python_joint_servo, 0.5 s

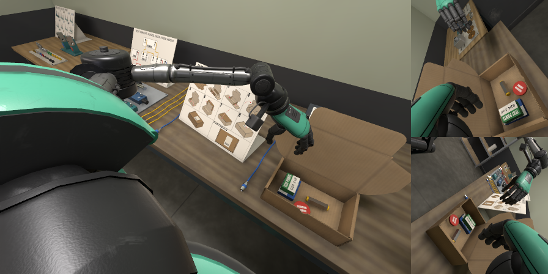R joints 37 33 -10 86 82 -101 -90, 498 -228 242, 29 17 -94, -30 95 8, 88, tips 15 -4 124, 21 98 126, 4 98 125, -12 99 122, -28 99 105. L joints 72 63 -77 115 83 -52 -23, 452 138 233, 19 8 -98, -34 94 1, 61, tips 15 -8 124, 21 -85 125, 4 -85 125, -12 -85 122, -27 -88 109. Torso joints 413. Base. Head 46 46. Camera 60 56 614, 48 50 -72, 72 -70 -1
right.servo_j([0.639, 0.575, -0.182, 1.501, 1.433, -1.762, -1.579])
right.gripper.move(0.088)
right.move_thumb(0.015, -0.004, 0.124)
right.move_index(0.021, 0.098, 0.126)
right.move_middle(0.004, 0.098, 0.125)
right.move_ring(-0.012, 0.099, 0.122)
right.move_little(-0.028, 0.099, 0.105)
left.servo_j([1.250, 1.093, -1.350, 2.009, 1.448, -0.899, -0.405])
left.gripper.move(0.061)
left.move_thumb(0.015, -0.008, 0.124)
left.move_index(0.021, -0.085, 0.125)
left.move_middle(0.004, -0.085, 0.125)
left.move_ring(-0.012, -0.085, 0.122)
left.move_little(-0.027, -0.088, 0.109)
torso.move(0.413)
base.move(0.000, 0.000, 0.000)
head.move(0.800, 0.799)

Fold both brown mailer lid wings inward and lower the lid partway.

right.servo_j([0.634, 0.576, -0.181, 1.513, 1.433, -1.761, -1.571])
right.move_thumb(0.015, -0.005, 0.124)
right.move_middle(0.004, 0.099, 0.125)
right.move_ring(-0.013, 0.098, 0.122)
right.move_little(-0.028, 0.098, 0.106)
left.servo_j([1.249, 1.102, -1.349, 2.015, 1.450, -0.897, -0.408])
left.gripper.move(0.062)
left.move_middle(0.004, -0.084, 0.125)
base.move(0.027, -0.044, 0.125)
